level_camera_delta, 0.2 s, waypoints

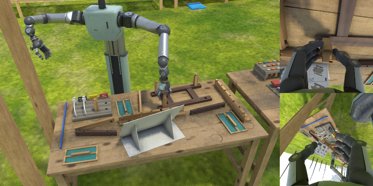R -835 871 1766, 41 82 -40, 32 29 90, 49, tips 0 -34 145, 23 33 146, 0 33 146, -23 33 146. L 126 1133 1495, 0 100 1, 98 0 20, 35, tips 0 25 145, 23 -16 144, 0 -27 147, -23 -26 146. Base. Camera 1251, -3 59 81, 100 6 0

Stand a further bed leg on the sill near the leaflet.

R500500500500500500501t500500500i500500500m500500500r500500500 L500478500500500500504t500504500i500491502m500498500r500497500 B500500500
